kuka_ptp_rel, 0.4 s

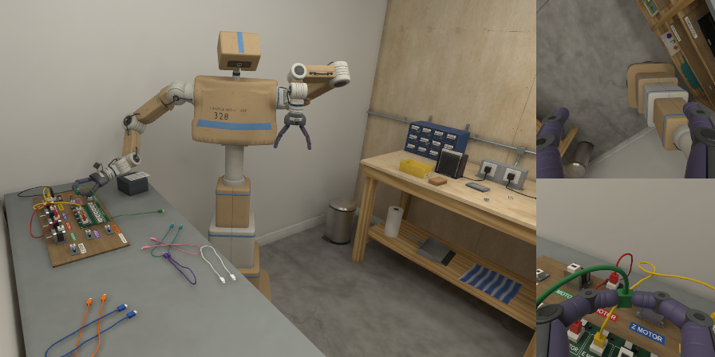R joints -19 56 -27 84 48 -26 147, 364 -667 138, 75 -60 -26, -58 -80 16, 11, tips 0 -14 129, 0 13 130. L joints 130 40 -104 123 -84 31 -99, 314 262 377, 0 0 -100, 0 -100 0, 126, tips 0 75 146, 0 -74 147. Torso joints 716. Base. Camera 1753 66 814, -92 6 -38, 4 100 6

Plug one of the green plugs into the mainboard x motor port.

R: PTP_REL {A1 6.22, A2 -12.20, A3 1.68, A4 -11.02, A5 2.36, A6 -0.57, A7 2.33}
R: GRIP(0.0)
R: SET_thumb({thumb_x 0.0, thumb_y 4.6, thumb_z -3.6})
R: SET_index({index_x 0.0, index_y -7.0, index_z -6.1})
L: PTP_REL {A1 0.00, A2 -0.05, A3 0.02, A4 0.01, A5 0.01, A6 0.01, A7 0.06}
